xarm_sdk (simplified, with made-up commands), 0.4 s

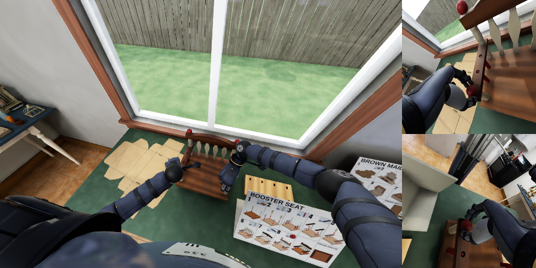R 411 -52 176, 1 1 -100, -92 39 -1, 32, tips 15 24 124, 24 70 125, 7 70 125, -10 40 66, -22 39 60. L 421 222 177, 1 -1 -100, -84 -54 0, 31, tips 15 -24 125, 24 -70 125, 6 -70 126, -10 -40 66, -22 -39 59. Base. Head 14 49. Camera 125 20 877, 63 16 -76, 25 -97 0
right.set_servo_cartesian([411.5, -51.7, 176.2, -179.7, 0.6, -112.9])
right.set_gripper_position(279)
right.move_thumb(15.0, 23.6, 124.4)
right.move_index(23.9, 70.1, 125.2)
right.move_middle(6.6, 70.2, 125.1)
right.move_ring(-9.8, 40.4, 66.2)
right.move_little(-21.5, 38.7, 59.6)
left.set_servo_cartesian([421.3, 221.9, 176.8, -179.9, -0.8, -57.0])
left.set_gripper_position(275)
left.move_thumb(15.2, -23.6, 124.5)
left.move_index(23.6, -69.7, 125.3)
left.move_middle(6.4, -69.8, 125.5)
left.move_ring(-9.7, -40.4, 65.5)
left.move_little(-21.6, -39.3, 59.3)
base.move(0.0, 0.0, 0.0)
head.move(14.4, 49.3)

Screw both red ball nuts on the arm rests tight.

right.set_servo_cartesian([411.9, -51.5, 176.6, -179.6, -0.3, -72.6])
right.set_gripper_position(179)
right.move_thumb(16.0, 36.4, 121.4)
right.move_index(23.4, 64.8, 124.2)
right.move_middle(6.1, 64.9, 123.6)
right.move_ring(-9.8, 40.4, 64.2)
right.move_little(-21.4, 39.1, 58.6)
left.set_servo_cartesian([420.1, 220.7, 177.0, -180.0, 0.0, -17.7])
left.set_gripper_position(112)
left.move_thumb(16.7, -41.8, 119.5)
left.move_index(23.1, -61.9, 123.3)
left.move_middle(5.9, -60.9, 122.0)
left.move_ring(-9.7, -40.4, 64.1)
left.move_little(-21.0, -39.3, 58.4)
head.move(14.5, 49.3)
